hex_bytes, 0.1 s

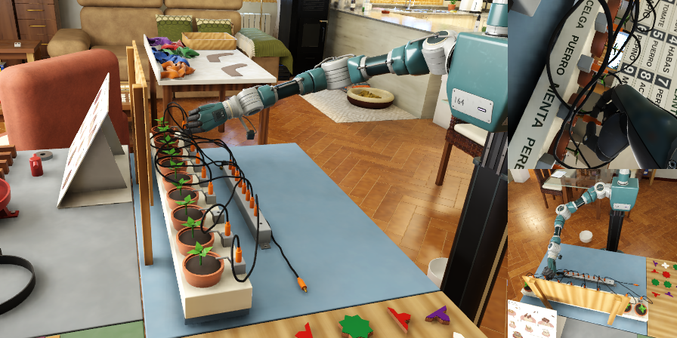R -192 480 1306, -88 38 29, -32 -3 -95, 0, tips 18 35 106, 19 56 108, 7 45 63, -10 43 55, -22 42 51. Base. Camera 1414, 2 42 91, 100 -5 0

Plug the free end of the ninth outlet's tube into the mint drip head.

81E80180C800800800FFF800800800800800800800800800800800800800800800800800800
